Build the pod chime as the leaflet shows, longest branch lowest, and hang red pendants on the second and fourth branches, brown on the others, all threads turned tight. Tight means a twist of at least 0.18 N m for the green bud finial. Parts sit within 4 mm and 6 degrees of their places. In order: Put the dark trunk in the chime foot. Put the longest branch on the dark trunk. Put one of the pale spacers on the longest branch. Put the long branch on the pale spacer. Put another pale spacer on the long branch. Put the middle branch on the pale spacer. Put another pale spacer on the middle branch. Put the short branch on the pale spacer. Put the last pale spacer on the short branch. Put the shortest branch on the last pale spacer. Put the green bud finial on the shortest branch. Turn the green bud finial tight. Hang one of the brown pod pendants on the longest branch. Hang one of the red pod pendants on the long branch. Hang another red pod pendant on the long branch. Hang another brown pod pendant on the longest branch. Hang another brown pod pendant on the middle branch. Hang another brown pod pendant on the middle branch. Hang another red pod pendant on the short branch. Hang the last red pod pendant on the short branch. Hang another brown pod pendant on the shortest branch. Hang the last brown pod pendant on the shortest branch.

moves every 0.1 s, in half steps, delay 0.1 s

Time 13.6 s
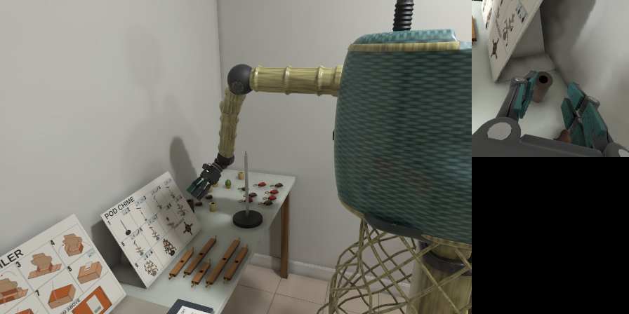C519 R445670619433562458446499584052e504533581

R500500500
hold
R499504497
R489522487
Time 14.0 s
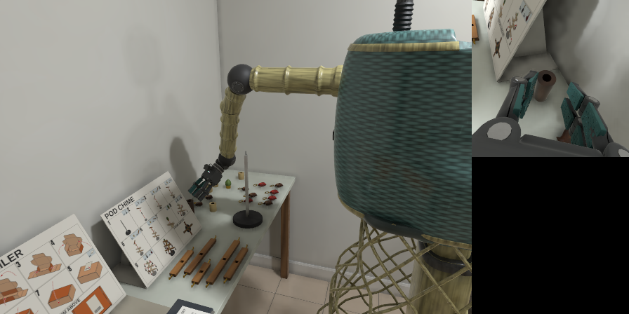C519 R445670619434562458446499584052e504534581

R478542474498500499500
R474550469
R473544471
R476536477
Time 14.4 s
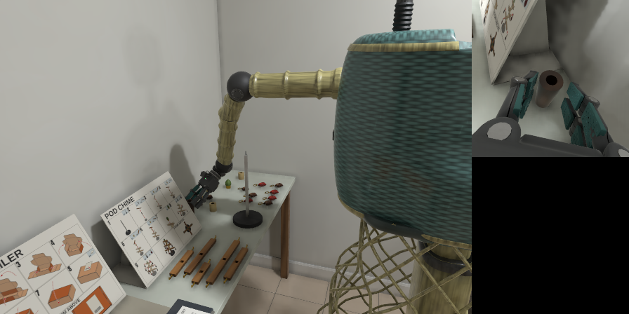C519 R440679613434561457446501584052e503542579

R479526484
R489512491
R497504498
hold
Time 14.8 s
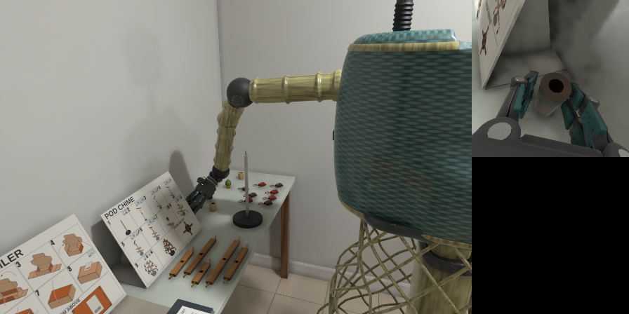C519 R437683611434561457446500584052e503546578

R500500500500500500460
R500498500500500500460
R500500500500500500460
R500500500500500500463
